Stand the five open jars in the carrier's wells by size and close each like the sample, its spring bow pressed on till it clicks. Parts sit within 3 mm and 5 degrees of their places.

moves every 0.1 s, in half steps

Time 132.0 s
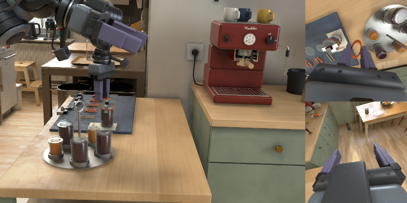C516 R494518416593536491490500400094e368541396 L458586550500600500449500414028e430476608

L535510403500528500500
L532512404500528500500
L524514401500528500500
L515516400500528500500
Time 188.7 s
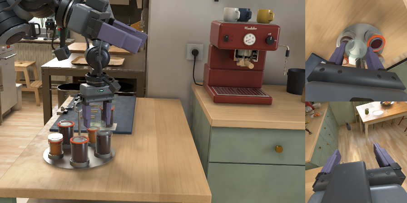C516 R494518416593536491490500400094e368541396 L458595505500600500416500446057e449486567

L442514450500518500500
L456510469500514500500
L473506483500508500500
L488502492
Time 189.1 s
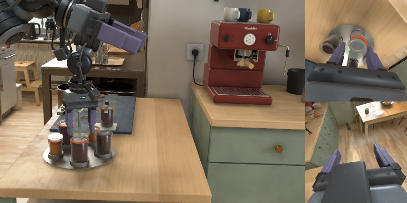C516 R494518416593536491490500400094e368541396 L448597498500600500410500456057e449490560

hold
hold
hold
L500502500
L501506498
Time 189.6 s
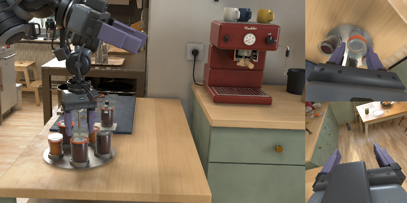C516 R494518416593536491490500400094e368541396 L448598497500600500410500456057e449490560

L499510497
L499510497
L500510500
L500510500
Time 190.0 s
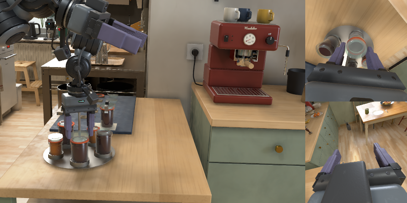C516 R494518416593536491490500400094e368541396 L448600497500600500410500456057e449491559

L500510500
L500508500
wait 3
L500502500
L500504500
hold
hold
L500500500
hold
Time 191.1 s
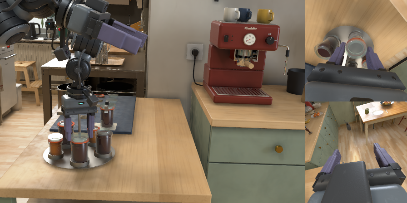C516 R494518416593536491490500400094e368541396 L448601497500600500410500456057e448492559

hold
hold
L500500500500500500512
hold
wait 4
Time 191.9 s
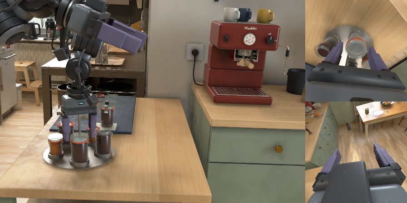C516 R494518416593536491490500400094e368541396 L448601497500600500410500456069e448492559

hold
hold
L502490501
L508476503
L526460515
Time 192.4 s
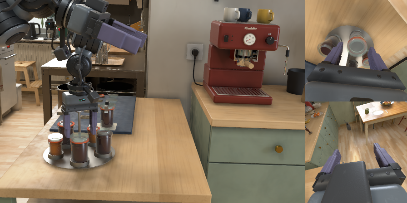C516 R494518416593536491490500400094e368541396 L449598497500600500410500456069e449491560

L545450529500498500505
L564452549500494500500
L570464565500494500500
L562476581500494500500
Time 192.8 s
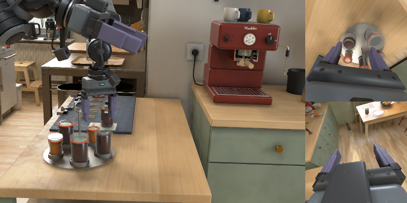C516 R494518416593536491491500400094e368541396 L463588509500600500412500453074e450482569

L550484592500494500500
L532490602500492500500
L517494606500492500500
L503498609500494500500
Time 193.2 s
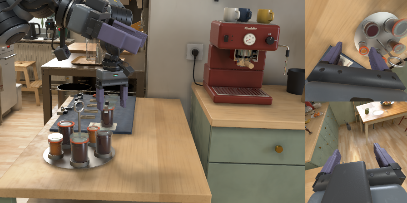C516 R494518416593536491491500400094e368541396 L469586532500600500415500448074e445477586

L494500608500494500500
L489504608502494501500e459480571
L487506608502494501500
L487504608500492500500
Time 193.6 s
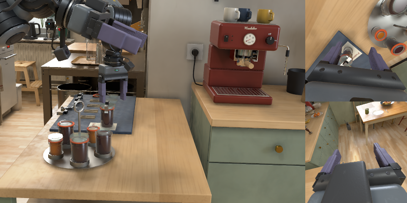C516 R494518416593536491491500400094e368541396 L467587556500600500417500444074e435474603

L484504609500492500500
L485506607500494500500
L485506607500494500500
L485508607500492500500
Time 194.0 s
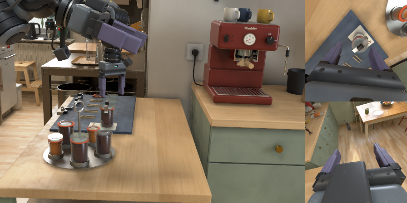C516 R494518416593536491491500400094e368541396 L464588580500600500420500439074e422472617

L485510607500492500500
L487512608500494500500e457492529
L488514607500494500500e454500527
L488516607500494500500e453510524
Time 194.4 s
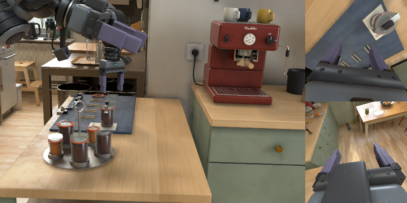C516 R494518416593536491491500400094e368541396 L461590601500600500423500436074e411471624

L485520607500492500500e465512518
L487524604500492500500e480504509
L486530603500494500500e491512503
L486538598501494498500e496520499
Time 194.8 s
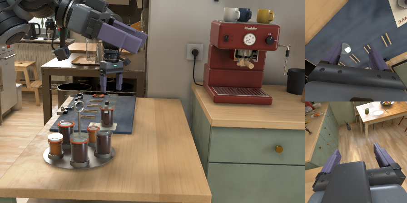C516 R494518416593536491491500400094e368541396 L458597628499600499427499431074e406474626

L485548593501494498500
L490558574500496500500
L492562552502496501500
L496552528
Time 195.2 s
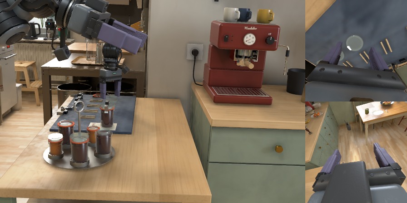C516 R494518416593536491490500400094e368541396 L455610643499600500430499429074e409482623

L498534511
L501516503501500498500
hold
hold
hold
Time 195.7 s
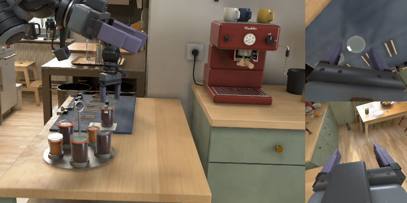C516 R494518416593536491490500400094e368541396 L455613643499600500430500429074e411486621

L501506498
L500514500
L501524498
L501528498
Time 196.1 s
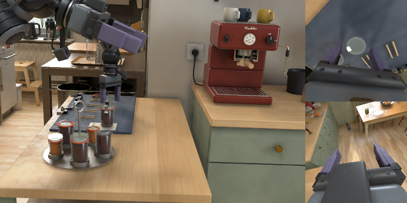C516 R494518416593536491490500400094e368541396 L456616643499600500430500429074e412489619

L498524499
L500516500
L499508502
hold
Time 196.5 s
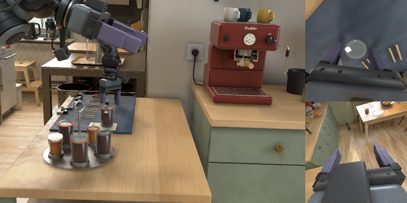C516 R494518416593536491490500400094e368541396 L455620643499600500430500429074e413492617

L500500500
L500500500500500500495
hold
hold
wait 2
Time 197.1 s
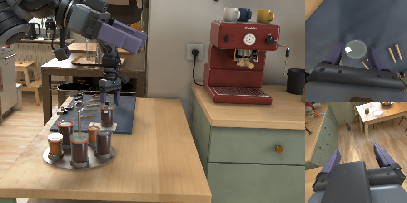C516 R494518416593536491490500400094e368541396 L455620643500600500430500429069e413492617

L500500500500500500495
hold
L500500500500500500495
hold
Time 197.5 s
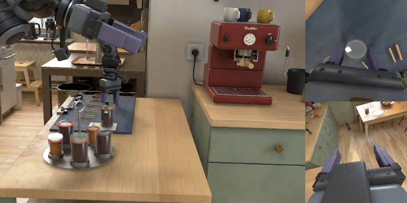C516 R494518416593536491490500400094e368541396 L455620643500600500430500429059e413492617

L500500500500500500495
hold
L500500500500500500495
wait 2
L500488500
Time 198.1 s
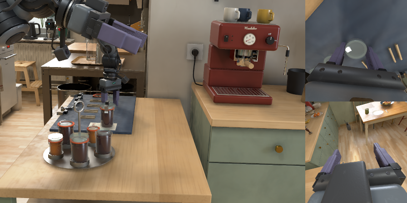C516 R494518416593536491490500400094e368541396 L455620643499600500430500429057e413492617

L500472500
L500448493
L494430480500496500500
L489426455500492500500
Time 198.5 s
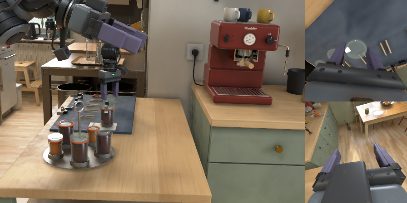C516 R494518416593536491491500400094e368541396 L455609641500600501430500428057e408482623

L484430432499490502500
L482442414499490502500
L480454406499488502500
L477468399499486502500
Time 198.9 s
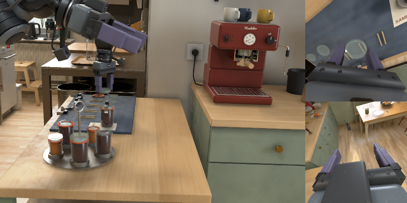C516 R494518416593536491491500400094e368541396 L450595621499600501438500422057e399473629

L478476398500486500500e492488505
L477482397498486499500e506492499
L477486397497486501500e509500497
L477492397499484502500e519506493
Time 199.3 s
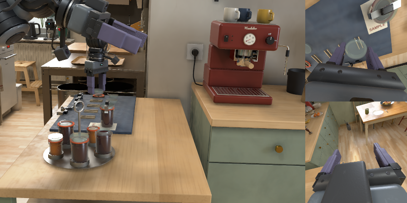C516 R494518416593536491490500400094e368541396 L445591598500600500447500415057e399472630

L478496395500484500500
L478496395500486500500
L475498395500486500500
L475500395500486500500
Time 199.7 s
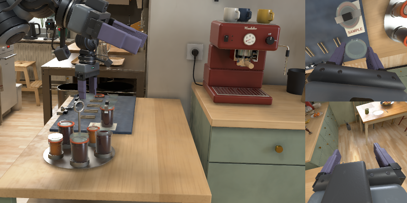C516 R494518416593536491490500400094e368541396 L439591574500600500457500410057e407476626

L478504395499486502500
L478504395499486502500e568526451
L478506395500486500500
L477508397500486500500
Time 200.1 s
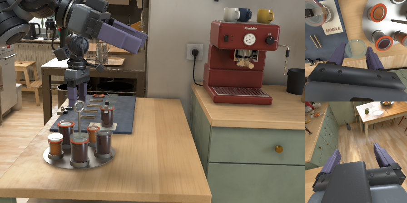C516 R494518416593536491490500400094e368541396 L434592551500600500467500406057e421482615

L476510398500484500500
L479512408500486500500
L484518423500490500500
L490520450500494500500
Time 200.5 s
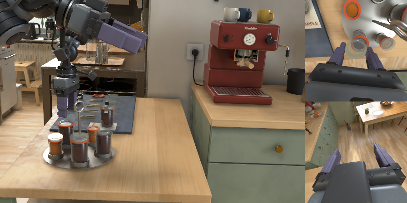C516 R494518416593536491490500400094e368541396 L430595532499600500476500403057e432491600

L493518474500496500500
L497510491
hold
hold
hold
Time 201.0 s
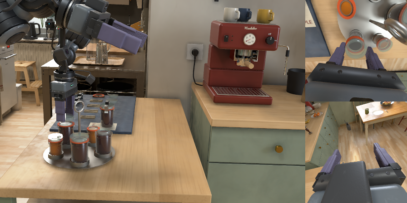C516 R494518416593536491490500400094e368541396 L429597530499600500477500403057e433494596

L502502501
L502508504
L502510504
L501510503
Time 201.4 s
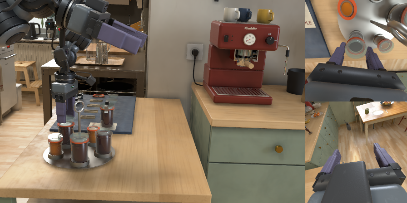C516 R494518416593536491490500400094e368541396 L430599530499600500477500403057e433495596

L499512502
L498512499
L500508500
L502506501
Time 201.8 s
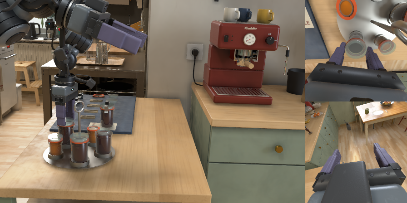C516 R494518416593536491490500400094e368541396 L430601530499600500477500403057e433496596

hold
hold
L500502500500500500512
hold
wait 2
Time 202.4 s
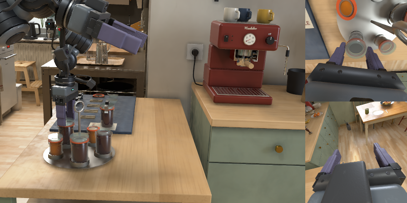C516 R494518416593536491490500400094e368541396 L430601531499600500477500403061e432496596

hold
hold
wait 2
L501488503e504488501
L503474507
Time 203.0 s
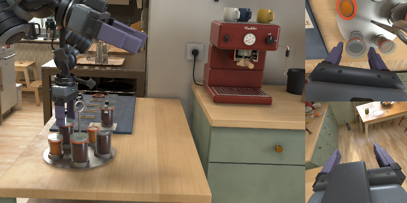C516 R494518416593536491490500400094e368541396 L430601531499600500477500403069e433495596

L508456524500498500500
L511446545
L516450570500496500500
L521458588500496500500
